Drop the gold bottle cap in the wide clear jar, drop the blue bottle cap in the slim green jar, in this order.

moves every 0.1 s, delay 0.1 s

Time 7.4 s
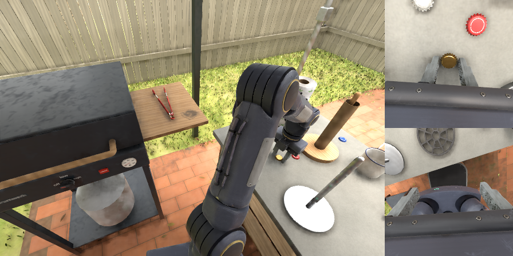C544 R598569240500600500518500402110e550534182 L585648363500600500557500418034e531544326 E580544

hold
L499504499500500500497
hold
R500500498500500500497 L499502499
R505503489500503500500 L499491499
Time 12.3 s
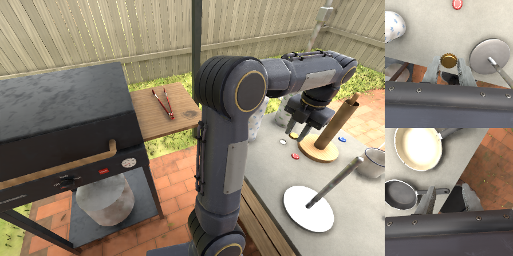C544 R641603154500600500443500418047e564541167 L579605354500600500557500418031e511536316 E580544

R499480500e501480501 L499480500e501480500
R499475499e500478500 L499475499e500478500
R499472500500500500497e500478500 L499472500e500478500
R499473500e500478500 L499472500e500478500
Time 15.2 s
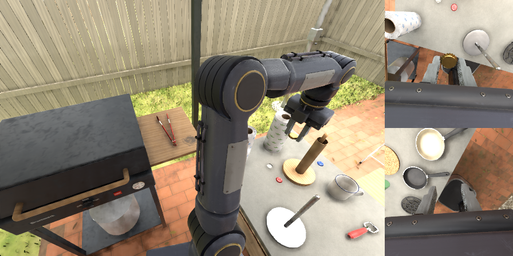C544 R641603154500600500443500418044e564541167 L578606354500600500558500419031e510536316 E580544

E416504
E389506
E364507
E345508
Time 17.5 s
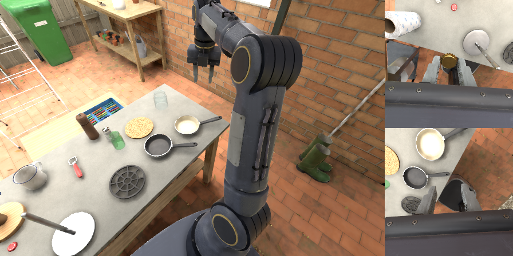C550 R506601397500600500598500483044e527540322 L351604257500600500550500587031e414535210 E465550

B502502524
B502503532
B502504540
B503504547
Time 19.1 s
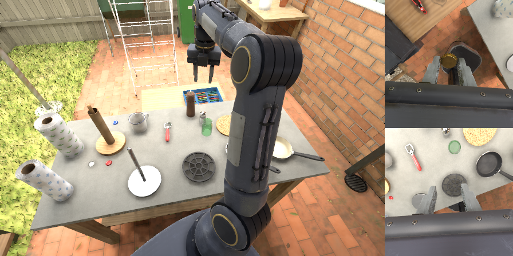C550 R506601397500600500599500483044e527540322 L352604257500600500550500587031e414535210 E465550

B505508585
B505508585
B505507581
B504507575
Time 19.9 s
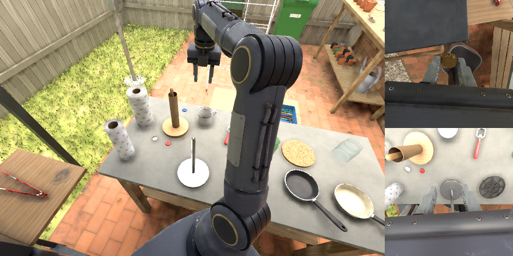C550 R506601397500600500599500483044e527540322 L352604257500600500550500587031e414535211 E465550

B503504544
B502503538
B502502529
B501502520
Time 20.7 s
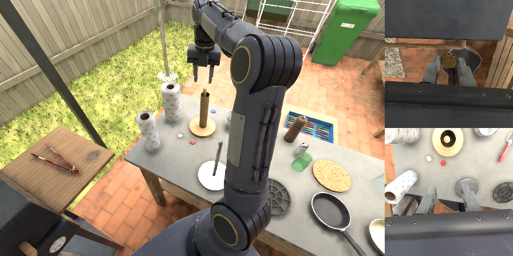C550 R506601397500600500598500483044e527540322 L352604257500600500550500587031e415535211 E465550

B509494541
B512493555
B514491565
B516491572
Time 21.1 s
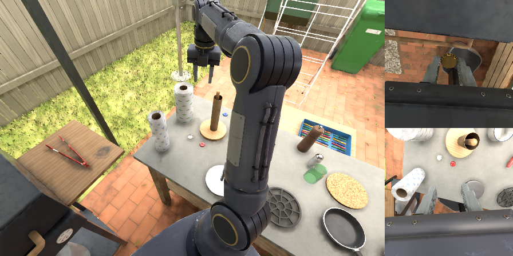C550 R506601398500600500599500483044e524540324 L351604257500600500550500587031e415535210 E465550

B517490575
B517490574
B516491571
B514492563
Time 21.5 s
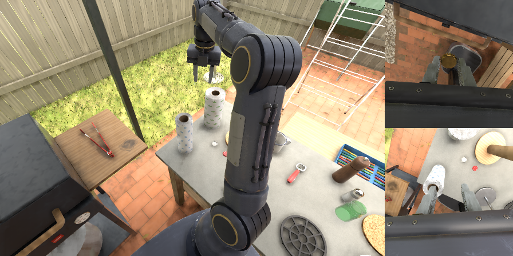C550 R506601397500600500599500483044e527540322 L351604257500600500550500587031e414535211 E465550

B511493552
B508494540
B505497524
hold
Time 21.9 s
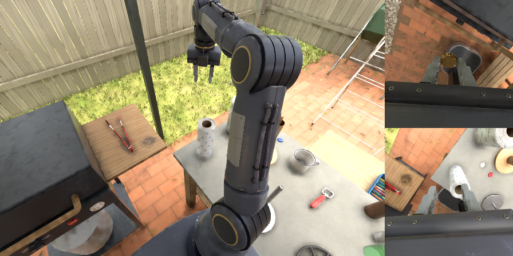C551 R506601397500600500599500483044e527540321 L352604257500600500550500587031e415535210 E465550

hold
hold
hold
hold
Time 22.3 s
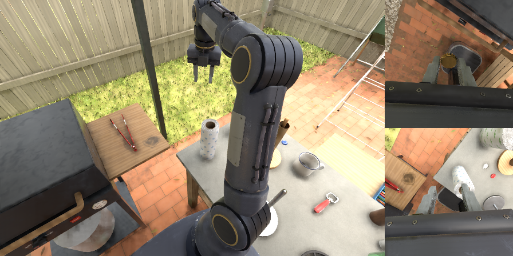C550 R506601397500600500598500483044e527540322 L352604257500600500550500587031e414535211 E465550

hold
Re507502503
Re513503504
Re515504505
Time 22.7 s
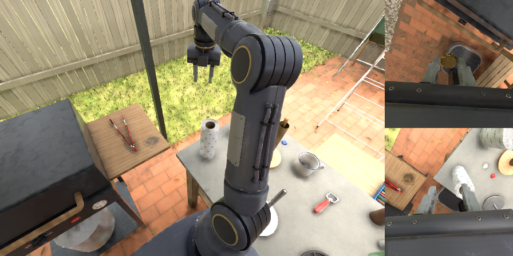C550 R506601397500600500599500483044e530540323 L352604257500600500550500587031e414535211 E465550

Re514504505
Re514505505
Re513505505
Re512505506
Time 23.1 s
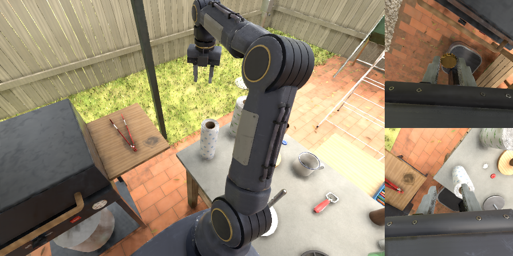C550 R506601397500600500599500483044e534541324 L351604257500600500550500587031e414535211 E465550

Re513506506
Re513507506
Re512507507
Re512507507
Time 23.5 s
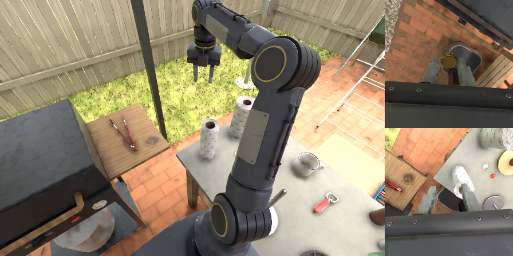C550 R506601397500600500598500483044e539544326 L351604257500600500550500587031e414535211 E465550

Re512508507
Re512509508
Re512510508
Re512511509
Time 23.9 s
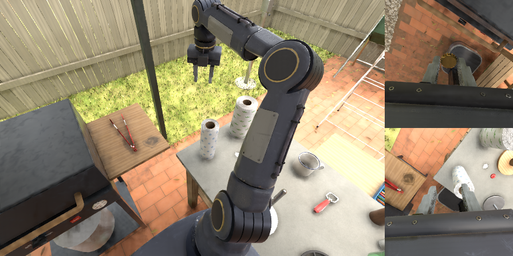C550 R506601397500600500599500483044e546548330 L351604257500600500550500587031e414535211 E465550

hold
hold
hold
R513500498e508500497
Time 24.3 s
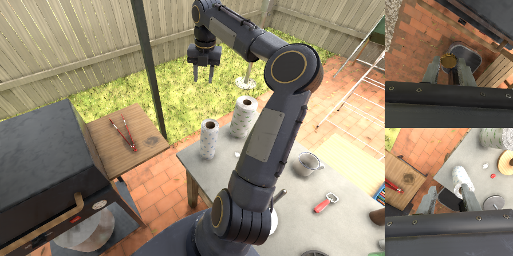C550 R506601397500600500598500483044e547549331 L351604257500600500550500587031e414535211 E465550

R527502497
R544504496500501500500
R552506495500502500500
R555506496
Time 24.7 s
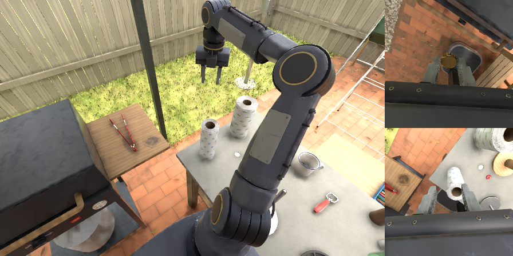C550 R516602397500600500598500482044e552548327 L352604257500600500550500587031e414535211 E465550

R555506496500501500500
R558506496500501500500
R556505495500501500500
R558505495500502500500
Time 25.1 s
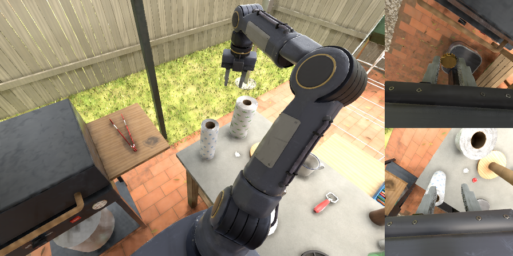C550 R542606395500600500598500480044e558545318 L351604257500600500550500587031e414535211 E465550

R556506496e512503493
R557507496500501499500
R556506496500501499500
R556505495500502499500
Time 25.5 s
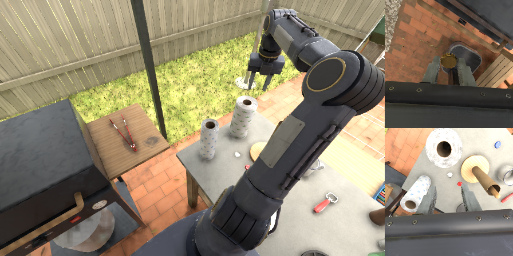C550 R562608394500600500598500479044e561546316 L351604257500600500550500587031e414535211 E465550

R557506495
R557507495500501500500
R558509495500501500500
R556513496500502500500
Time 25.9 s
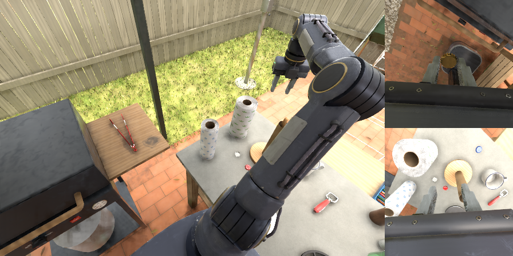C550 R585610393500600500597500477044e566550317 L351604257500600500550500587031e414535211 E465550

R553519496
R547527496501502499500e522523507
R543535496e522524505
R535543496
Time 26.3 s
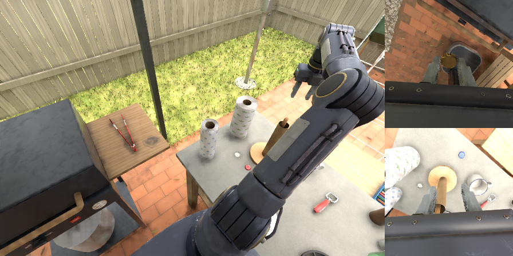C550 R609620392500600500597500474044e577561321 L351604257500600500550500587031e414535211 E465550

R527548497
R518552498500500500500
R511554499
R505555499
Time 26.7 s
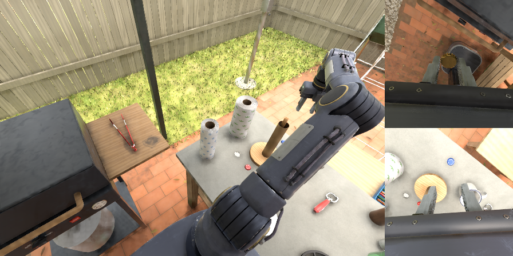C550 R619640391500600500597500474044e583570324 L351603257500600500550500587031e414535211 E465550

R501556499
R499556498e511522505
R499555499e511525505
R500551499
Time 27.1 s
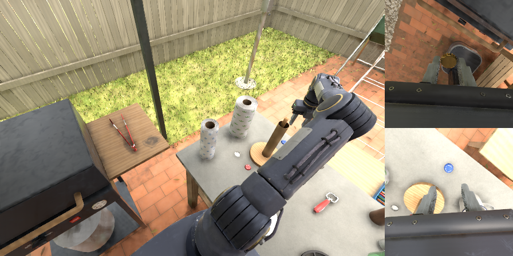C550 R619664391500600500597500474044e587579326 L351604257500600500550500587031e414535211 E465550

R500546499
R500535499
R499525499
R500511499
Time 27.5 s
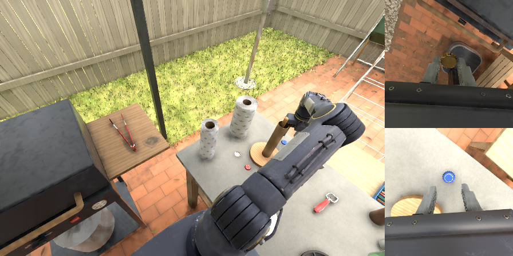C550 R619682391500600500597500474044e589588329 L351604257500600500550500587031e414535211 E465550

hold
R500499499
hold
hold
hold
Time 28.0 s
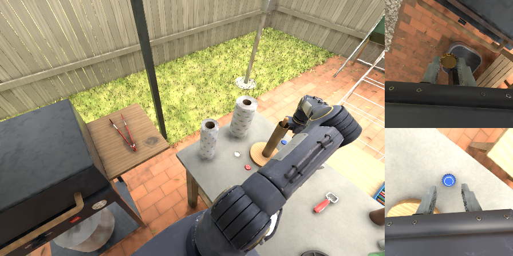C550 R619684391500600500597500474044e589588329 L351604257500600500550500587031e414535211 E465550

R499498499
R499497498
hold
hold
hold
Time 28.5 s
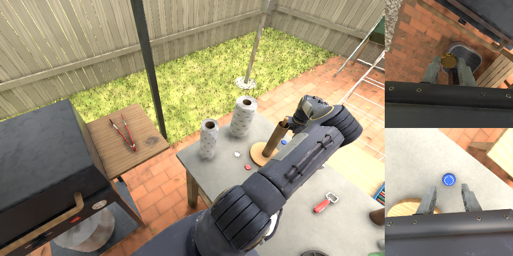C550 R619683391500600500597500474044e589588329 L351604257500600500550500587031e414535211 E465550

R500510500
R500520500
R499525500
R500520500
R500515499
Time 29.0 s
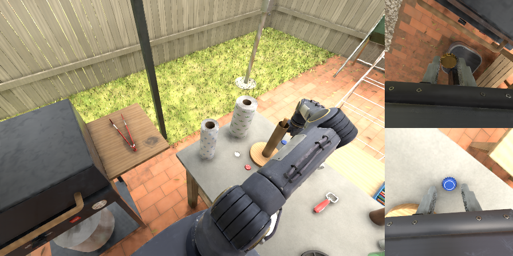C550 R619690391500600500597500474044e589592330 L351604257500600500550500587031e414535211 E465550

R500511499
R500506499
hold
hold
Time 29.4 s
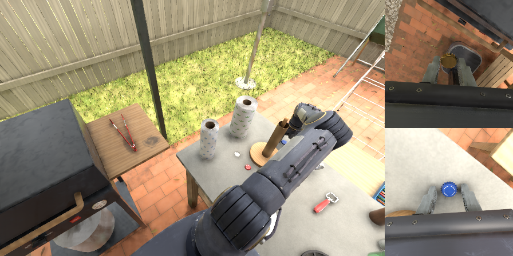C550 R619695392500600500597500474044e590595332 L351604257500600500550500587031e414535211 E465550

R500503499500500500497
hold
hold
hold
R499503499500500500497
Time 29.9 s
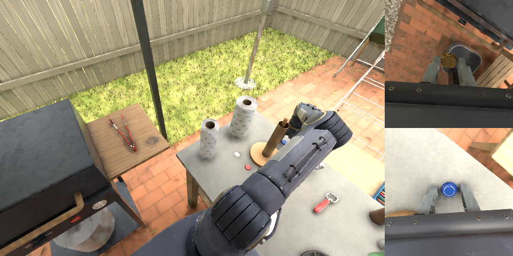C550 R620695392500600500597500474041e590595332 L351604257500600500550500587031e414535211 E465550

hold
R500503499500500500497
hold
R500503499500500500497
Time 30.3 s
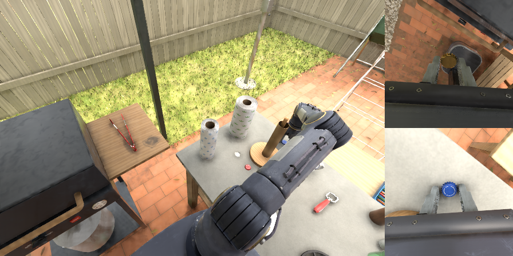C550 R619694392500600500597500474035e590595332 L351604257500600500550500587031e414535211 E465550

hold
R500503499500500500497
hold
R500501499 L502499501
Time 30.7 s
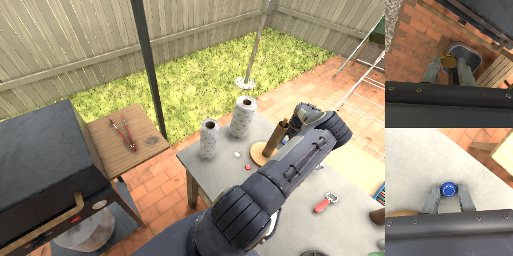C550 R619694392500600500597500474031e590595332 L351604257500600500550500587031e414535211 E465550

R500491499 L508500508500503500500
R500478499 L516500518500507500500
R500460499e499475491 L524501529500511500500
R499449498e497470489 L530501536500513500500
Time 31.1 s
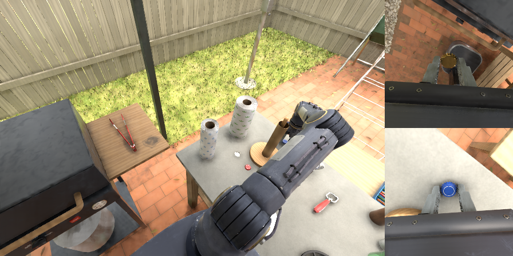C550 R619689391500600500597500474031e589590330 L356604262500600500555500583031e414534211 E465550

R499445497e494467488 L533502539500514500500
R497446495e492468489 L534502540500514500500
R496444493e491466487 L534501542501515500500
R495447490e491468486 L533501541501514499500
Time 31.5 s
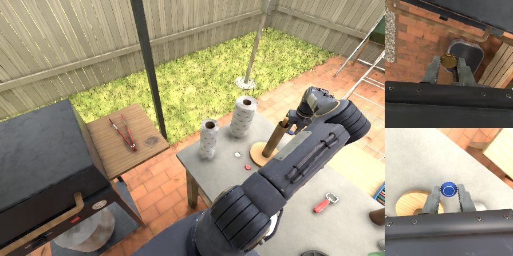C550 R619667390500600500597500474031e586576324 L369604279499600499571501571031e412535216 E465550

R495446487e490468484 L533501540500514499500
R492448485 L533502540500514500500
R491448481 L534501541501515500500
R489450478 L534501540501515500500
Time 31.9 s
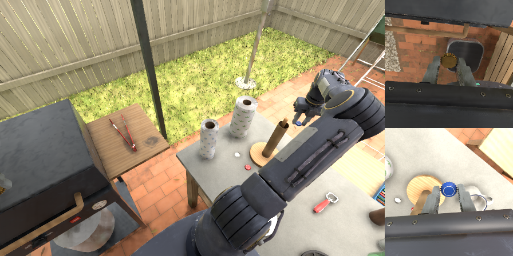C550 R616646385500600500597500474031e581562317 L383605296499600499583501555031e410535225 E465550

R489454477 L532501538500514499500
R489460478 L529501534500512499500
R491470481 L522501526501509500500
R493478486 L515500517501506500500
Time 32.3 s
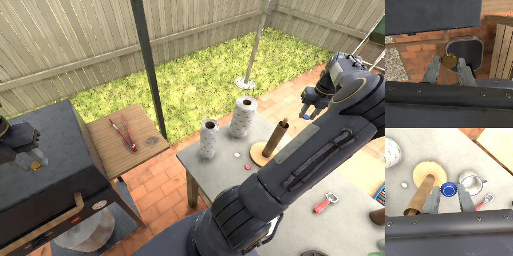C550 R612628377500600500597500474031e573551309 L396606312500600499592500538031e409537236 E465550

R496489492 L507499507501503500500
hold
hold
hold
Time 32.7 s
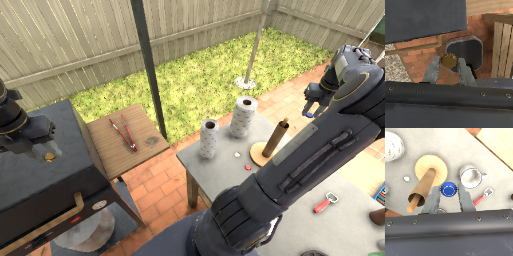C550 R611625375500600500597500474031e572549308 L398606315500600500594500535031e409537238 E465550

hold
hold
L498500497
hold
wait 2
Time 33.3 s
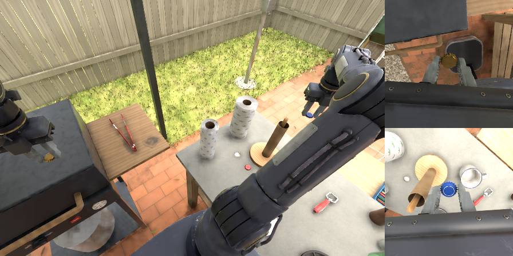C550 R611625375500600500597500474031e572549308 L398606315500600500594500535031e409537238 E465550

B499500498
B493502488
B483505472
B474508456
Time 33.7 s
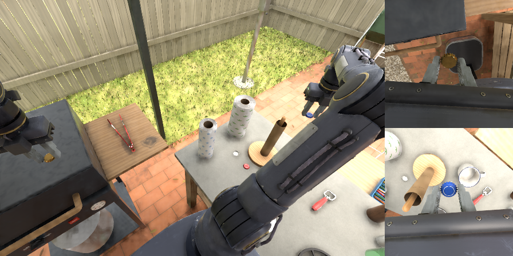C551 R611625374500600500597500474031e573549307 L398606315500600500594500535031e409537236 E465550

B466511442
L500499498 B461513433
B458514428
B457515426
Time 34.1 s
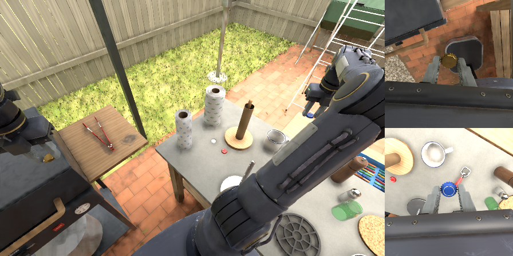C551 R611625374500600500597500474031e572549308 L398606315500600500594500535031e409537237 E465550

B460514431
B465512439
B472509451
B481505468
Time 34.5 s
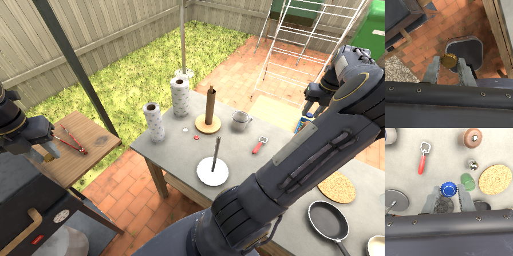C550 R610624375500600500597500474031e571549309 L398606315500600500594500535031e408537239 E465550

B491502484
B496498490
B494494483
L500500499 B488489469
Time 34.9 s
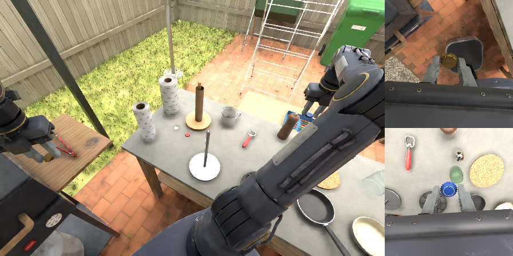C551 R611625375500600500597500474031e573549308 L398606315500600500594500535031e410537237 E465550

B483485455
B478481443
B474478433
B472476428
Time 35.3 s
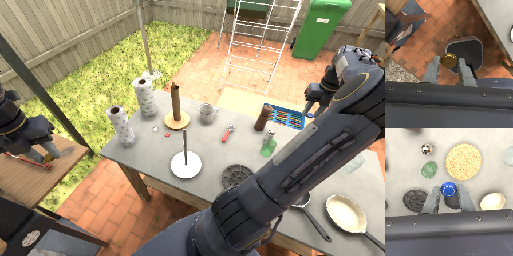C551 R611625374500600500597500474031e572549308 L398606315500600500594500535031e409537237 E465550

B471475424
B469474421
B470475422
B472477427
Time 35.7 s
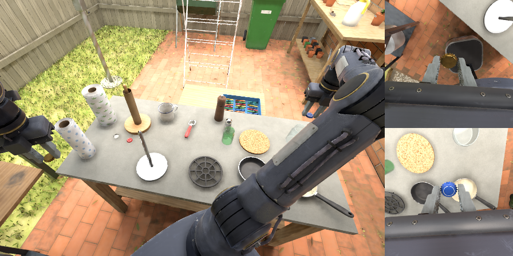C551 R611625374500600500597500474031e568549310 L398606315500600500594500535031e407537235 E465550

B475479435
B478481443
B483485455
B488489468
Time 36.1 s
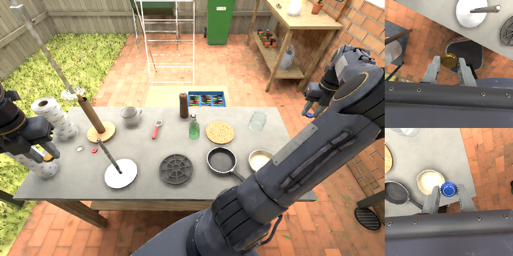C550 R610625375500600500597500474031e571549308 L398606315500600500594500535031e408537238 E465550

B494494484
B498496490
B501493485
B503485472
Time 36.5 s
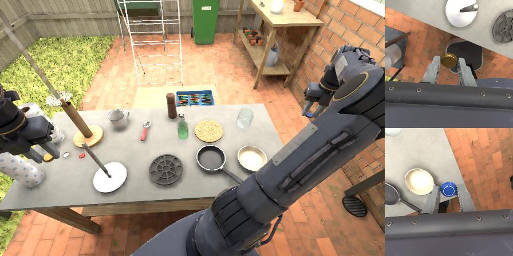C550 R611624375500600500597500474031e573549309 L398606315500600500594500535031e409537238 E465550

B504477457
B504470444
B504465434
B504462427
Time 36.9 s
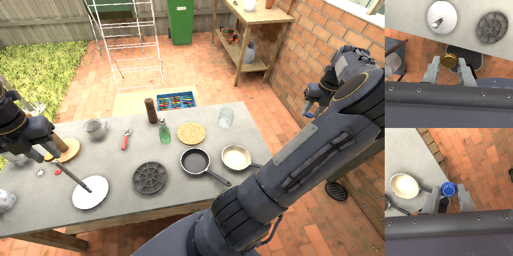C550 R611625375500600500597500474031e572549308 L398606315500600500594500535031e409537238 E465550

B504460422
B503460422
B504461425
B504464431
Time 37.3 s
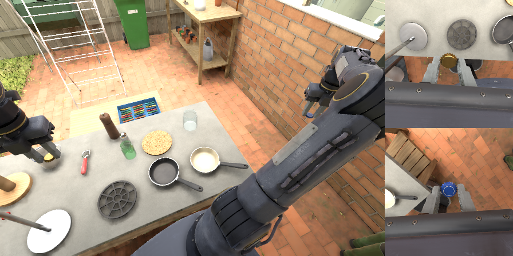C551 R611625374500600500597500474031e572549308 L398606315500600500594500535031e409537238 E465550

B503470442
B502475453
B502482466
B502490481
